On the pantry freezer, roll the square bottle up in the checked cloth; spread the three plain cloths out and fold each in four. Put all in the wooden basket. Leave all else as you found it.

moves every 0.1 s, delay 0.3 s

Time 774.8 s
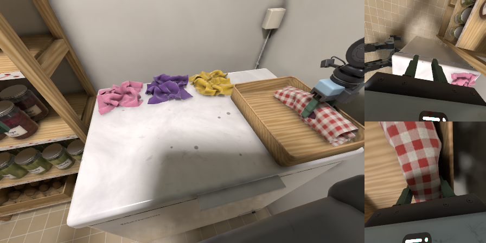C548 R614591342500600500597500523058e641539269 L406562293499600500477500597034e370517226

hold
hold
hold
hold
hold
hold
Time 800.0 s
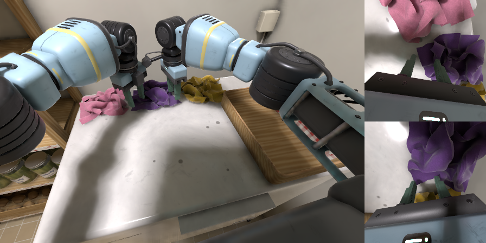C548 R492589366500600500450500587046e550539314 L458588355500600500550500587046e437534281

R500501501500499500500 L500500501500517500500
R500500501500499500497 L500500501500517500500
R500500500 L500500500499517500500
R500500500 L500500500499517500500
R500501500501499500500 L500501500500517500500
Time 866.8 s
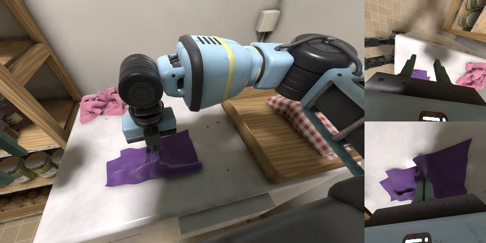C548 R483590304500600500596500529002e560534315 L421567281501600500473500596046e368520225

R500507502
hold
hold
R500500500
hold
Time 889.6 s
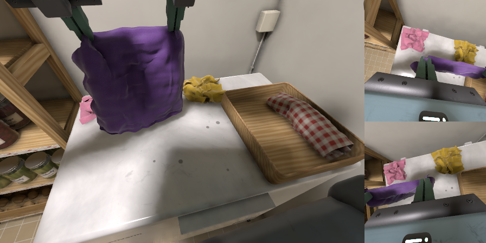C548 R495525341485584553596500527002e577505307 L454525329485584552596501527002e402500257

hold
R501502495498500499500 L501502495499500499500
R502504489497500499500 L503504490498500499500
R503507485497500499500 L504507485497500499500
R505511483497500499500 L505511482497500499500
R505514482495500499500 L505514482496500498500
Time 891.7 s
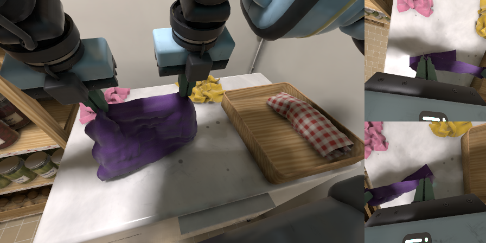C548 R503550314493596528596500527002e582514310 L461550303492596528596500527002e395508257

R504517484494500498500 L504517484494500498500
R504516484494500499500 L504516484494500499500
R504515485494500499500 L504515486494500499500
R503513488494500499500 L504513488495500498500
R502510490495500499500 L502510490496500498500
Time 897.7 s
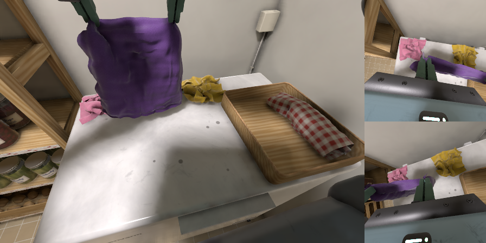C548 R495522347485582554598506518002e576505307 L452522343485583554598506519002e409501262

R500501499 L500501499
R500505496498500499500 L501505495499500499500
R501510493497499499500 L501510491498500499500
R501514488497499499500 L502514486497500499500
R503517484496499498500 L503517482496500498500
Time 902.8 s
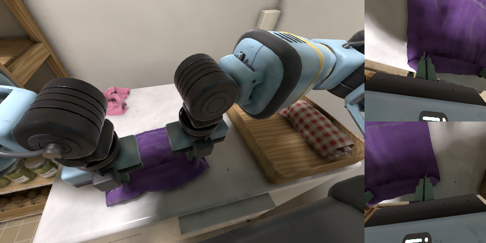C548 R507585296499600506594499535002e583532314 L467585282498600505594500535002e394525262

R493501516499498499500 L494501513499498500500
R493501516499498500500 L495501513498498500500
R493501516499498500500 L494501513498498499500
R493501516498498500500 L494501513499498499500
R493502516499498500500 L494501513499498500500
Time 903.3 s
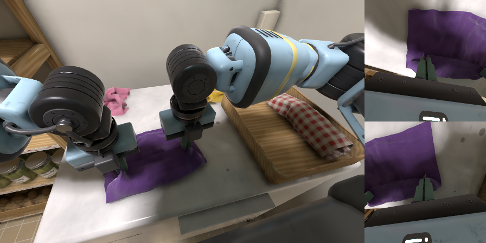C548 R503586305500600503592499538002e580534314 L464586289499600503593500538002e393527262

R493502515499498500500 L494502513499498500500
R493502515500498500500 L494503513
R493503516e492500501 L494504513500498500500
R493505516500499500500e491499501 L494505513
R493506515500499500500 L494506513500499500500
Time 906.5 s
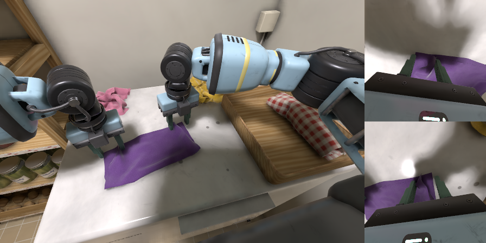C548 R498595331500600500589500546048e574540316 L449595306500600500589500546048e389533260

R501478499500500500504 L496476499500496500500
R499481497 L492480496500490500500
R498487495500500500506 L487486492500485500500
R497489493 L481488489500483500500e486490483
R497489491500500500509e499490499 L477488487500483500500
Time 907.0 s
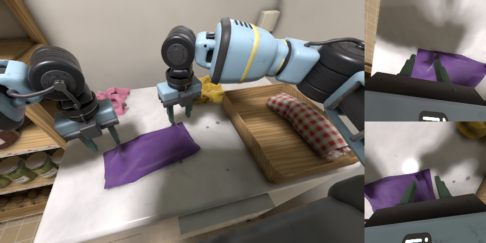C548 R498586331500600500589500545048e575536315 L448585306500600500587500550048e388530259

R496490490 L476487485500484500500e481496477
R495491490500500500505 L475488485500484500500e482500477
R495493489 L474491484499484500500e483500476
R494490490500500500503 L476488486500484500497e485496476
R493492489 L477489487500483500497e488495478
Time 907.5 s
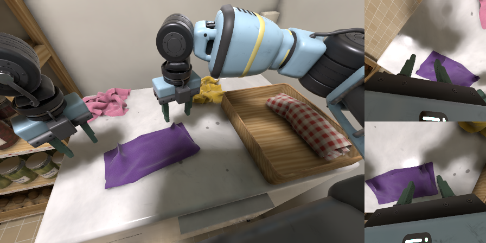C547 R497580327500600500589500545057e574532315 L438579300500600500569500572048e380526249

R492493489 L479490487500483500500
R490493490 L480490488500483500500
R488493489499500500505 L481490489500483501500
R485494488 L481491489499483501500
R484495489e485494499 L482492489499483500500
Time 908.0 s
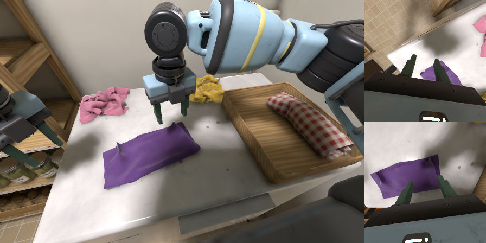C548 R494575321500600500589500545062e571529315 L425573292501600500543500590045e372523236

R484495490 L484493491500484500500
R485496491500500501503 L487494492500486500500
R489498492 L490496494500489500500
R492498494 L493497496500492500500
R495499497 L497498498
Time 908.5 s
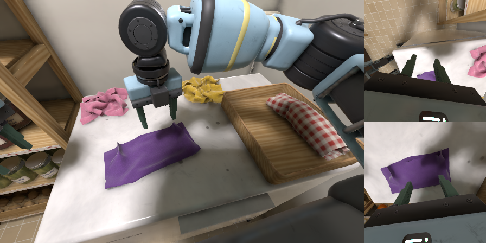C548 R485573314500600499589500545070e563527315 L415568285500600500509500600045e368524226

L499499500500499500500
hold
hold
hold
R499505498
R497510495500500499500
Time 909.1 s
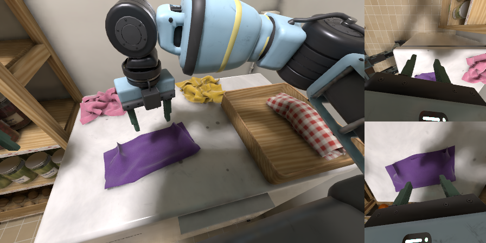C548 R482572312499600499589501545070e559527315 L412567284500600500499500600045e367524223

R495515493501499499500
R494519492
R495522491500499499500e494506500
R496522493e493506500
R497523495
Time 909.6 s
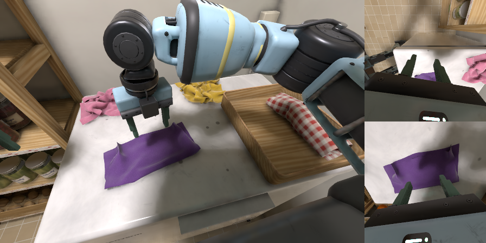C548 R480577310500600500589500546070e558529315 L412567284500600500499500600045e367524223

R499524498501500500500
R500520500501500500500
R500519500
R500515500
R500510500
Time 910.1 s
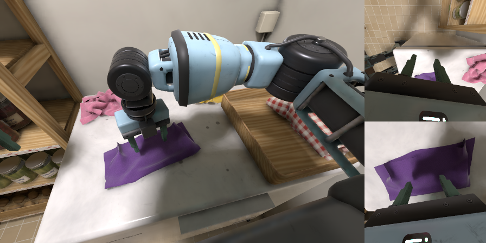C548 R479590307501600501589499546070e556534315 L412567284500600500499500600045e367524223

R500505500
hold
hold
hold
R500501500
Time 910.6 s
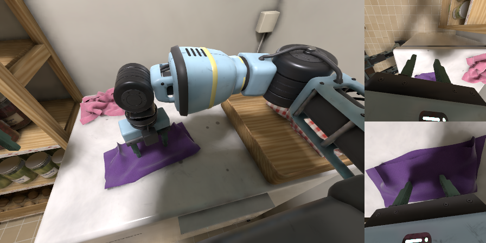C548 R479596307501600501589499547070e556538315 L412567284500600500499500600045e367524223

R500503500
R500504500
R500504501
R500504501
R500504500
R501505500
hold
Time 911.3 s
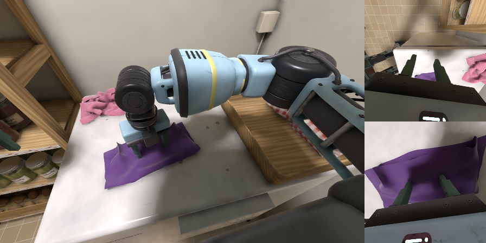C548 R479597307501600501589499547070e556539315 L412567284500600500499500600045e367524223

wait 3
R500505500499500499500
hold
hold
R501504500500500500495
hold
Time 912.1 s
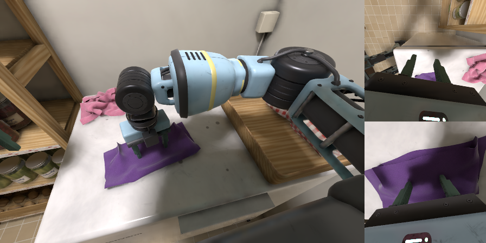C548 R479597308501600501588499547070e555539315 L412567284500600500499500600045e367524223

R500505500
hold
R501505500499500500495
R501504500
hold
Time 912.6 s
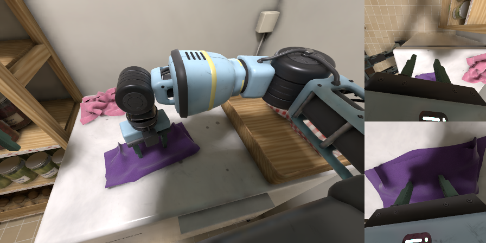C548 R479597308501600501588499547066e555539315 L412567284500600500499500600045e367524223

hold
R500505500500500500495
hold
hold
hold
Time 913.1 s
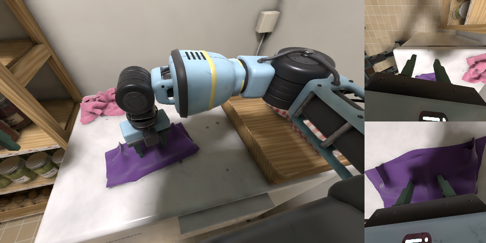C548 R479597308501600500588499547056e556540315 L412567284500600500499500600045e367524223

R500504499499500499495
hold
R501505500500500500500
hold
R501504500500500500496
hold
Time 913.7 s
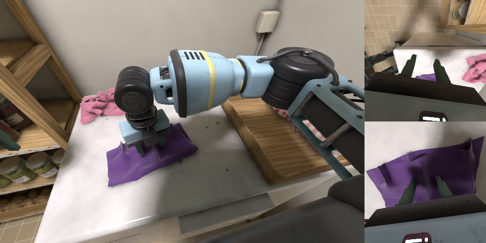C548 R479597307502600500588498547051e555540315 L412567284500600500499500600045e367524223

R500505500
hold
R500505500499501499495
hold
R501505500500500500500
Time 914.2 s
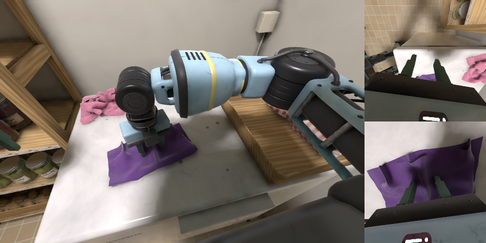C548 R479597308501600501588499547047e556540315 L412567284500600500499500600045e367524223

hold
R501504500500500500495
hold
R500505500
hold
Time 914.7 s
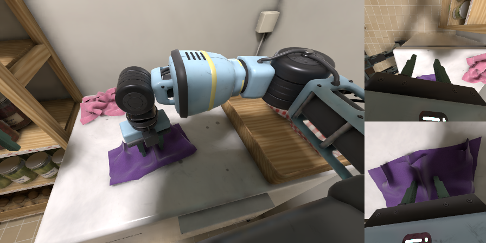C548 R479597308501600501588499547038e556540315 L412567284500600500499500600045e367524223

R500505500499500499495
hold
R501504500
hold
R501505500500500500496
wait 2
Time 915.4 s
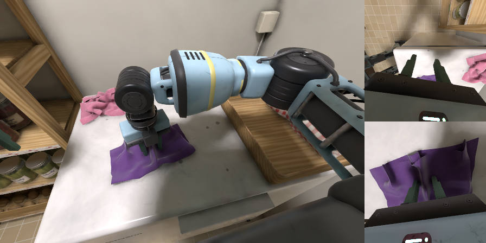C548 R479597308502600500588499547033e555540315 L412567284500600500499500600045e367524223

R500504500
R500504500500500499495
hold
R501505500
hold
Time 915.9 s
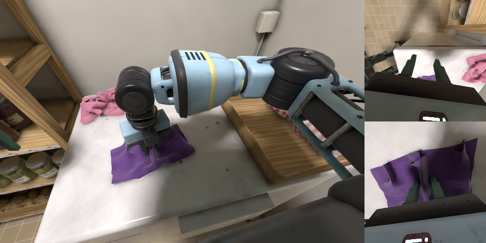C548 R479597308501600500588499547025e555540315 L412567284500600500499500600045e367524223

hold
hold
R501504500499500500493
hold
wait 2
R500505499500501499495
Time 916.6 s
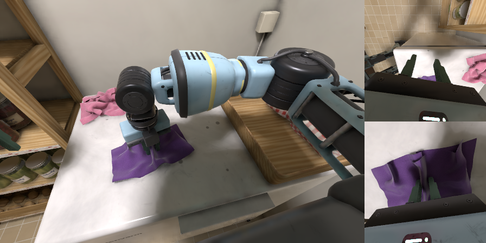C548 R479597308501600500588499547019e556540315 L412567284500600500499500600045e367524223

hold
R500504500500500500500
hold
R500504500499500500494
hold
R500504500500500500497
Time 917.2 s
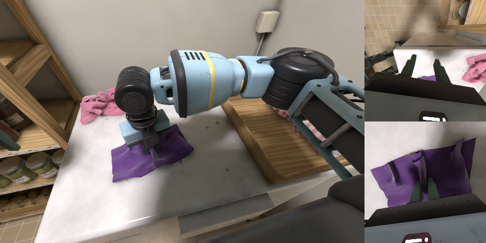C548 R479597308502600500589498546015e555540315 L412567284500600500499500600045e367524223

hold
R501504500500500500497
hold
hold
hold
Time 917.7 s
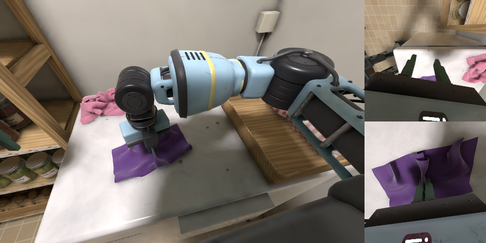C548 R479597307501600500588499547003e555540315 L412567284500600500499500600045e367524223

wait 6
R501501500
R501498500499500500500
R500493500
R500489500
R499486500
R500485500
R500485500
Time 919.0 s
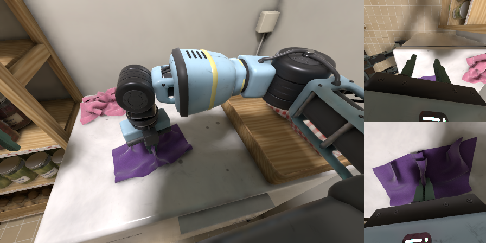C548 R479596307501600499588499547003e556539315 L412567284500600500499500600045e367524223

R500487500
R500490500
R500494500
hold
hold
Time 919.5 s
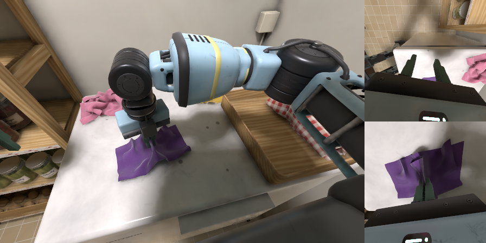C548 R479588307501600499588499547003e556536315 L412567284500600500499500600045e367524223

hold
R500496500
R500491500500500501500
R500486500
R500483500
R500482500
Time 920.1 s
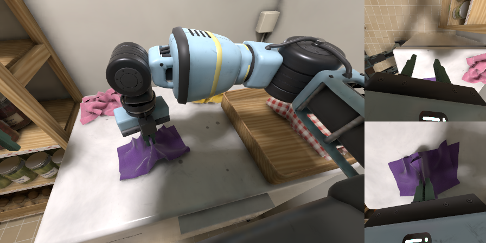C548 R479587307501600499588499547003e556535315 L412567284500600500499500600045e367524223

R499482500
R499482500
R500483500
R500483500501500501500
R500482500
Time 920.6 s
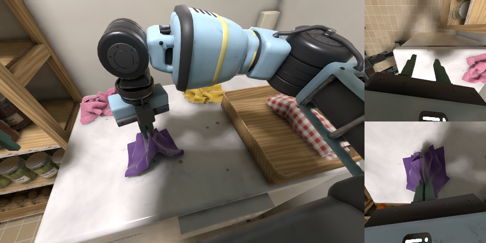C548 R479577307500600499589500547003e556530315 L412567284500600500499500600045e367524223

R500484500e501489498
R500486500e500490498
R500489499e498492498
R500492500 L500500500
R500495500
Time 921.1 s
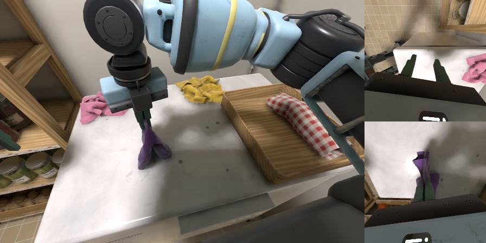C548 R479568307499600500589500546003e556525314 L412567284500600500499500600045e367524223

hold
hold
hold
hold
hold
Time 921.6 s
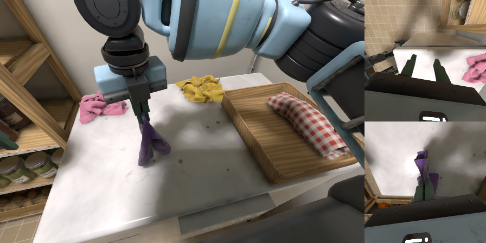C548 R479563307500600500589500546003e555522313 L412566284500600500499500600045e367524223

hold
hold
hold
R494500500499501501500
R488500499499502502500
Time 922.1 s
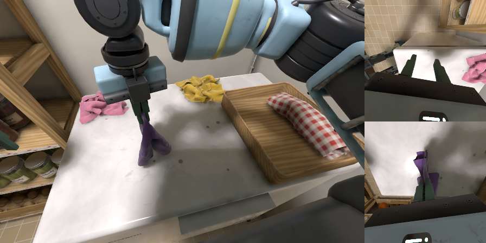C548 R479563307500600500589500546003e555522313 L412566284500600500499500600045e367524223

R482500498499502503500
R479500499498503504500
R477500498497504505500
R477501498497505506500
R484504499497506508500
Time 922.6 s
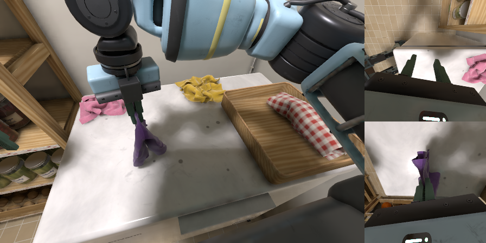C548 R475563307498600499589502545003e552522313 L412566284500600500499500600045e367524223

R494507501497507509500
R503513502497507509500
R508516502497506508500
R512515503497504508500
R515513504498502508500e531513504
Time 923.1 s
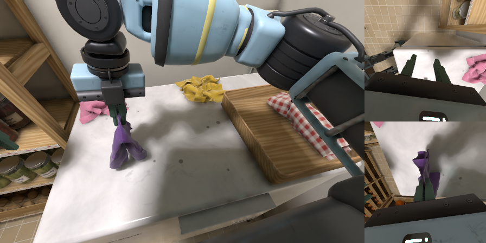C548 R465565306484599494592517535003e550526313 L412566284500600500499500600045e367524223

R518511505498502507500
R519509505498502506500
R519509506498501506500
R518509505498501505500
R518510505498501505500
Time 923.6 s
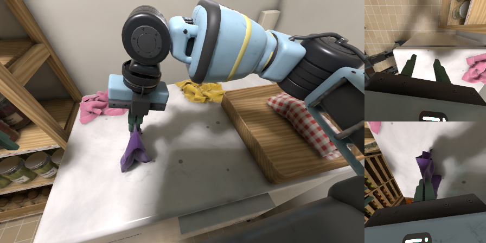C548 R470572307470595491591531527003e565535316 L412567284500600500499500600045e367524223

R518510505499500505500
R517509505499500504500
R515508504499500504500
R511506503
R508504502500500502500
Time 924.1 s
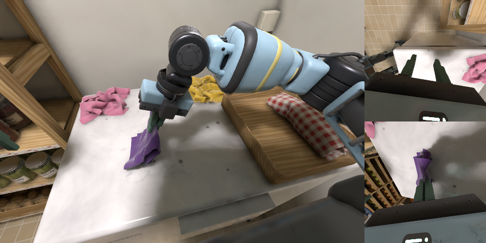C548 R481578311459591488587542524003e580543315 L412567284500600500499500600045e367524223

R504502501
hold
hold
hold
hold
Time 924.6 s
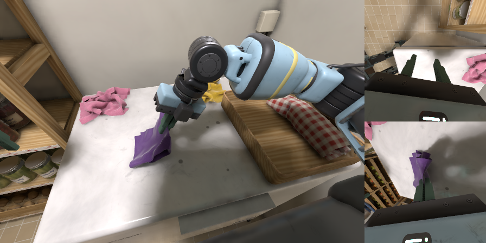C548 R487581312455588488585547524003e588546313 L412567284500600500499500600045e367524223

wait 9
R503502501500500501500
R507504502
R511506503499500502500
R514508504499500503500
R514510504499500503500e518505493
R514510504499500502500
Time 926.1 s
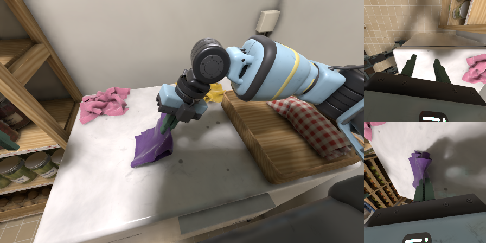C548 R488582313454588488585548524003e590547312 L412567284500600500499500600045e367524223

R514510504499500502500
R514510504499500503500
R514511503499500503500
R513511503500500502500
R511510503500500502500
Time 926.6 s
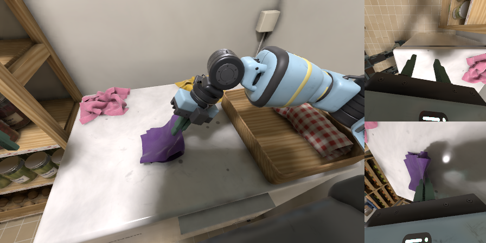C548 R496587315450585486582552523003e599551309 L412567284500600500499500600045e367524223

R510509503499500502500
R508508502499500502500
R506506502
hold
hold
